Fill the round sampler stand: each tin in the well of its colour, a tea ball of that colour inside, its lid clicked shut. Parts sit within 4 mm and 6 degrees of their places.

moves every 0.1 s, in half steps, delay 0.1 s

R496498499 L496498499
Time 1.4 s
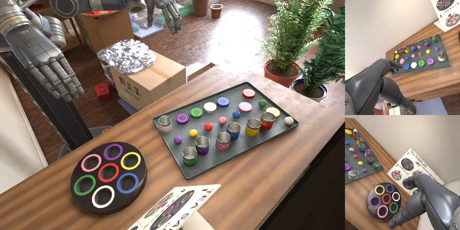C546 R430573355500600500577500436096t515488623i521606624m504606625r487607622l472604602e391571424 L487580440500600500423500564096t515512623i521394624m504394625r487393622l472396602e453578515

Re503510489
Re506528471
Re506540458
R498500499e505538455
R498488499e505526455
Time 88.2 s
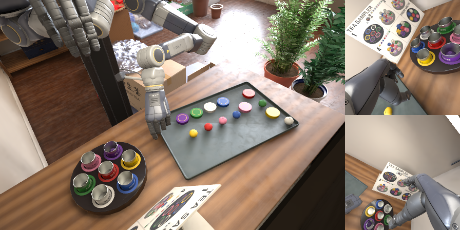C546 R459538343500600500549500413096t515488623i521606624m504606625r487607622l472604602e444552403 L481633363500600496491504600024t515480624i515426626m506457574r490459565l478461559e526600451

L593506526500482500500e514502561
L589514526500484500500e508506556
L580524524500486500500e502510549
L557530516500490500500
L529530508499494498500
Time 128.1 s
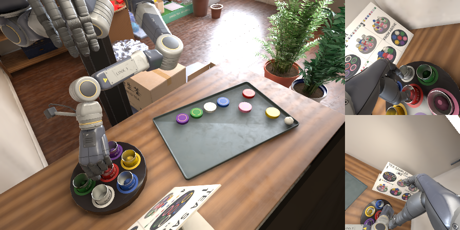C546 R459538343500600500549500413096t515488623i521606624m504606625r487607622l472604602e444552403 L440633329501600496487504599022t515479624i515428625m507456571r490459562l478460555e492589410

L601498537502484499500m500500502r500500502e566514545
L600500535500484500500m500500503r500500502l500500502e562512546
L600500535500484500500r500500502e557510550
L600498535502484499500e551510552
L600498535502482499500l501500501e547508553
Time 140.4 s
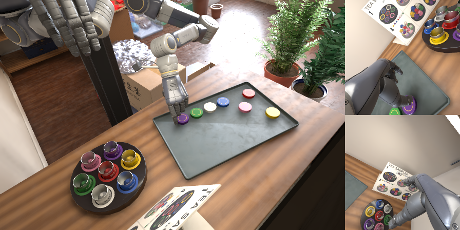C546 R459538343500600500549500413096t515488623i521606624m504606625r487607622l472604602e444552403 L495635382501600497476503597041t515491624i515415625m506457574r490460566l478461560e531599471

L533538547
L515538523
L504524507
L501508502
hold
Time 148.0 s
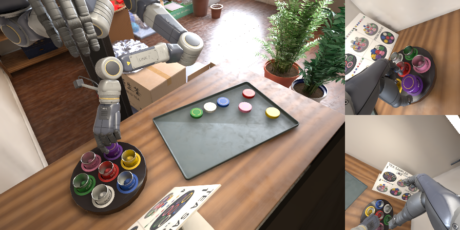C546 R459538343500600500549500413096t515488623i521606624m504606625r487607622l472604602e444552403 L442633354499600498514503599039t515490624i515416625m506457573r490459561l478461556e510595425

L583486553500482500500m500500501e550506562
L586492556501480498500r500500502l500500502e548510569
L587498553501480498500r500501501e545510574
L584500552502482499500e541510580
L585500554502482499500r500501501e533510584
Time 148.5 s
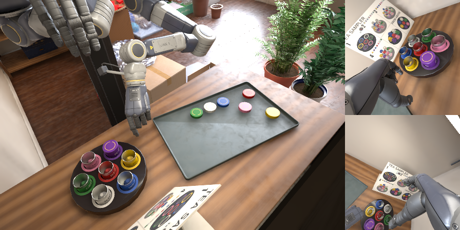C546 R459538343500600500549500413096t515488623i521606624m504606625r487607622l472604602e444552403 L465630368500600497496503600041t515491624i515415625m506457574r490459565l478461559e523597442

L585500554502480499500e528508586
L585500554502480499500e522506587
L583500554502480499500e518502589
L583500553499480498500e512500590
L584502552499480498500
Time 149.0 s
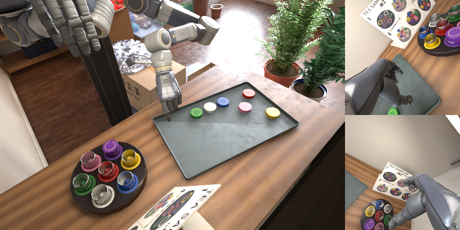C546 R459538343500600500549500413096t515488623i521606624m504606625r487607622l472604602e444552403 L490630382500600498477502597041t515492624i515415625m506457574r490460566l478461559e531599467

L584508552502482499500
L582516551502482499500
L572532545502482499500e483506576
L560546539502486499500
L537548525499492498500
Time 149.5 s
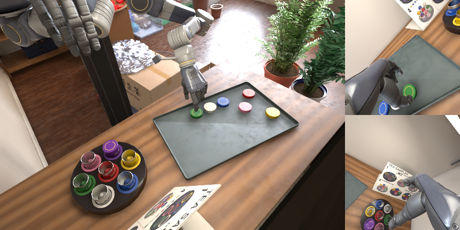C546 R459538344500600500549500413096t515488623i521606624m504606625r487607622l472604602e444552403 L512636396501600498460502592041t515492624i515415625m506457574r490460566l478461559e529601492

L516542512499496498500
L503524503
hold
hold
hold
hold
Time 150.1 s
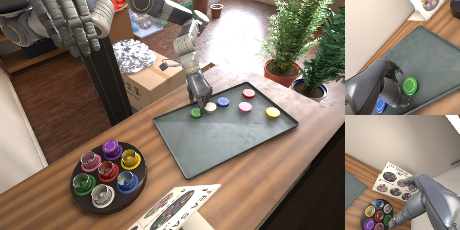C546 R459538343500600500548500413096t515488623i521606624m504606625r487607622l472604602e444552402 L516643398501600498458502591041t515492624i515415625m506457574r490460566l478461559e525604498

L498510501500498500500
L498522499
L496526499
L496524501498500501500t500496500i500504500
L498518501t500495500i500505500
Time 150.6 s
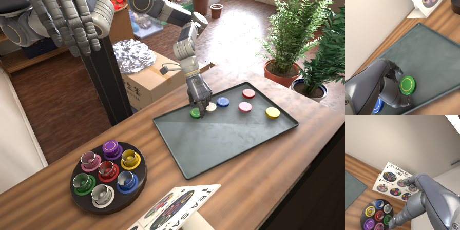C546 R459538343500600500548500413096t515488623i521606624m504606625r487607622l472604602e444552402 L516648398501600498457502590041t515492624i515415625m506457574r490460566l478461559e523606499

L498510501i500505500
L498504501t500496500i500505500
Lt500497500i500505500
Lt500497500i500505500
hold
Lt500490499i501510499m500500498r500500497l500499498
L496496501t501483498i502516498m500500497l501500497
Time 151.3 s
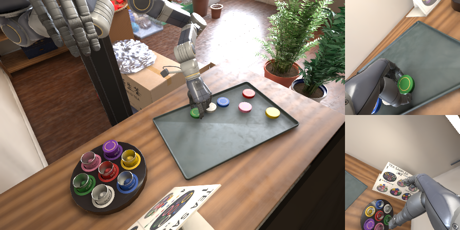C546 R459538343500600500548500413096t515488623i521606624m504606625r487607622l472604602e444552402 L516650397501600498457502590032t515487624i515422625m506457574r490460566l478461559e522607500

L494474500i502516497m500500497l501499497e514486492
L488448493499502498500t501481497i502518496m500500497r500500497l501499498
L471430479499506498500i502518496m500500497r500500497l501499498
L451426462500508500500m500500497l500500498
L435442449500510500500t502480497m500500497r500500497l500500498e533478409
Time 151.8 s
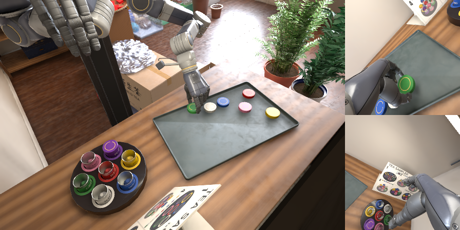C546 R459538344499600500548500413096t515488623i521606624m504606625r487607622l472604602e444552402 L512638394501600497460503592030t515485624i515424625m506456569r490460561l479460555e526604495

L423462439500514500500
L418478435500516500500m500500497r500500497l500499498
L413490434500516500500
L413496434500514500500m500500497r499499498l500499498e489492395
L415498433500514500500e484486396
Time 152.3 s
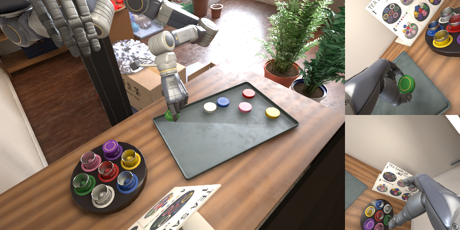C546 R459538343499600500548500413096t515488623i521606624m504606625r487607622l472604602e444552403 L490631377500600498473502596030t515485625i515424625m506456565r491460558l479459552e530601467

L415498432498516501500e475486401
L413498432498516501500m500499499r500499499l500499499
L413498434498514501500
L415500433498514501500e454486416
L415498433498514501500r500498499e451480421
